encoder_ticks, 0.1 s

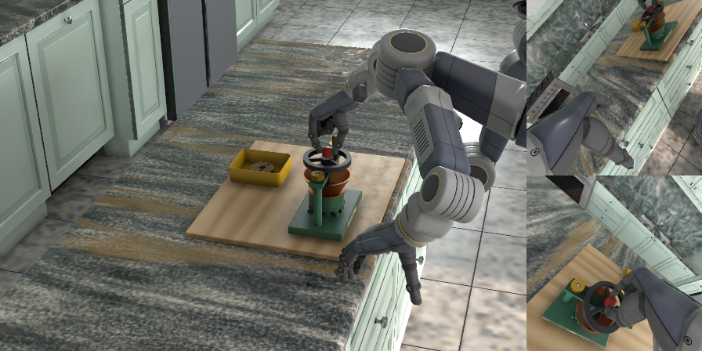R joints -1 25 3 112 -6 -100 6, 497 -221 1063, 0 0 -100, 98 -18 0, 8, tips 15 31 124, 16 63 125, 7 45 62, -10 43 56, -22 42 51. L joints -21 100 102 122 -66 -101 -135, 369 290 1084, 0 0 -100, -82 57 0, 96, tips 15 12 123, 21 -105 124, 4 -106 125, -13 -107 122, -28 -104 102. Torso joints 697. Base. Camera 384 1392 1865, 14 -87 -47, -99 -14 -3
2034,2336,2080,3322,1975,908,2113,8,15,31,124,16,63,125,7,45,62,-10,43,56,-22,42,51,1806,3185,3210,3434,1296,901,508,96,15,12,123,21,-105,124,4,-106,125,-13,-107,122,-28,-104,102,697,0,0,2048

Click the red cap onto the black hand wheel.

2033,2327,2080,3320,1975,918,2114,0,16,44,120,18,49,121,7,45,62,-10,43,55,-22,42,51,1806,3185,3210,3434,1296,901,508,96,15,12,123,21,-106,124,4,-106,125,-13,-107,122,-28,-104,102,697,0,0,2048
